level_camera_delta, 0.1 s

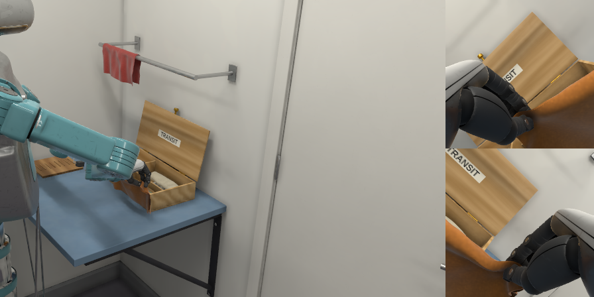R -211 728 1494, 38 84 39, 59 -55 59, 0, tips 17 39 124, 21 51 126, 5 46 124. L -339 728 1633, 43 83 35, -64 55 -53, 0, tips 15 -42 123, 21 -54 125, 4 -52 123. Base. Camera 1675, 3 36 93, 100 -9 0

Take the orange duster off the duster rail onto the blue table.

R499512499501500499500t504535481i497472485m500491494 L500512500501500499500t505468482i499523488m500508496 B500500500
